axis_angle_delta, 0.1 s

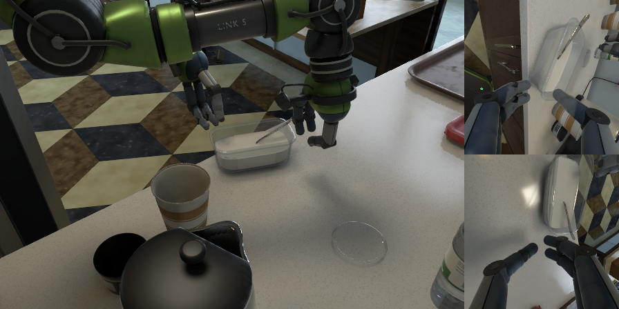R 587 -18 102, -15 35 -92, -47 79 38, 9, tips 0 -15 145, 12 12 146, -12 12 146. L 400 56 72, 45 -50 -74, 50 -55 67, 35, tips 0 27 145, 12 -25 146, -12 -25 147. Camera 543 -625 534, -12 77 -63, 99 14 -2

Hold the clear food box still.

right position: -2.5 2.1 0.7; rotation: -0.37 -0.93 -0.10 10.1; gripper: 2.0; thumb: 0.0 -0.5 0.0; index: 0.0 0.6 0.1; middle: 0.0 0.6 0.0
left position: -0.3 0.0 0.0; rotation: -0.71 -0.71 0.01 7.6; thumb: 0.0 -0.1 0.0; index: 0.0 0.0 0.0; middle: 0.0 0.0 0.0
